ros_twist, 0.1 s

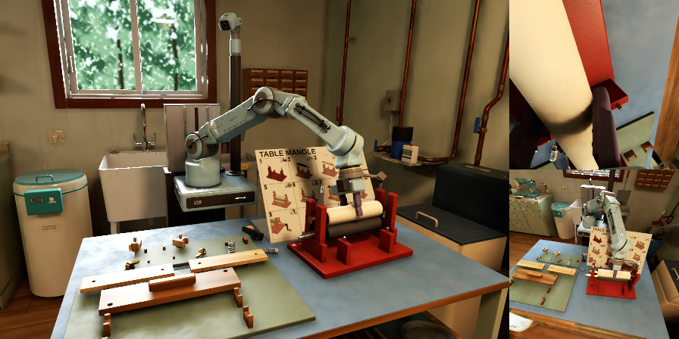R 736 298 134, 38 3 -92, 92 7 38, 43. Base. Camera 1431 -260 454, -91 33 -23, 34 94 1

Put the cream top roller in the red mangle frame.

twist: {linear: {x: 0.000, y: 0.000, z: 0.000}, angular: {x: 0.00, y: 0.00, z: 0.00}}
gripper: {position: 0.034}
cmd_vel: {linear: {x: 0.000, y: 0.000}, angular: {z: 0.00}}
